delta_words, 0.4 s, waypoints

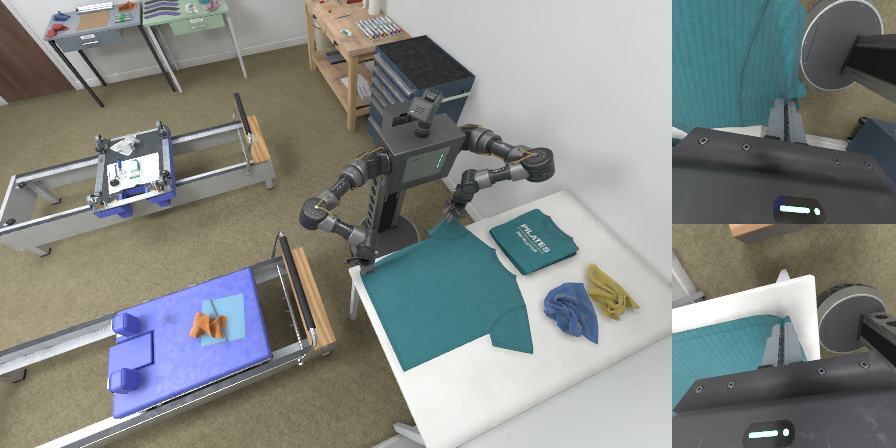R 104 1234 535, 0 100 0, -36 0 93, 4. L 550 1192 795, 0 100 0, -36 0 93, 3. Base. Camera 2081, -2 84 54, 100 2 0

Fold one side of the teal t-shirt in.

R right 5 up 15 near 16 tipaway 3 tipleft 1 open 2 L right 14 up 40 near 37 tipaway 1 tipleft 1 close 3 B500500500
